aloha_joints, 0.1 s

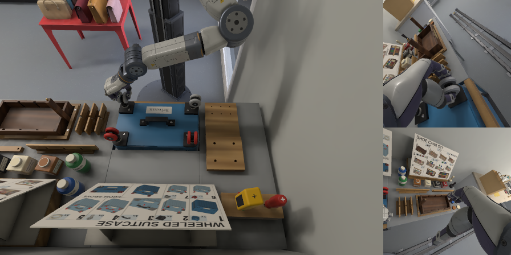R joints 114 10 -87 110 -102 95 -81, 446 67 466, 0 0 -100, 100 0 0, 96, tips 15 -12 123, 21 106 124, 4 106 125, -13 107 122, -28 104 102. L joints 11 64 -44 117 59 -41 -11, 405 232 86, 0 0 -100, -63 78 0, 31, tips 15 -23 124, 24 -68 126, 6 -69 125, -10 -43 56, -22 -42 51. Torso joints 820. Base. Camera 618 762 723, -38 -30 -87, -63 78 1
[0.199, 1.118, -0.762, 2.036, 1.031, -0.708, -0.188, 0.32, 0.015, -0.023, 0.124, 0.024, -0.068, 0.126, 0.006, -0.069, 0.125, -0.010, -0.043, 0.056, -0.022, -0.042, 0.051, 1.988, 0.178, -1.514, 1.914, -1.778, 1.660, -1.422, 1.00, 0.015, -0.012, 0.123, 0.021, 0.106, 0.124, 0.004, 0.106, 0.125, -0.013, 0.107, 0.122, -0.028, 0.104, 0.102, 0.820, 0.000, 0.000, 0.000]

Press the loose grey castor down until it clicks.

[0.192, 1.109, -0.768, 2.021, 1.025, -0.698, -0.196, 0.16, 0.019, -0.056, 0.112, 0.021, -0.049, 0.120, 0.006, -0.054, 0.119, -0.010, -0.042, 0.057, -0.021, -0.041, 0.052, 1.988, 0.177, -1.515, 1.912, -1.778, 1.660, -1.423, 1.00, 0.015, -0.012, 0.123, 0.021, 0.106, 0.124, 0.004, 0.106, 0.125, -0.013, 0.107, 0.122, -0.028, 0.104, 0.102, 0.819, 0.000, 0.000, 0.000]
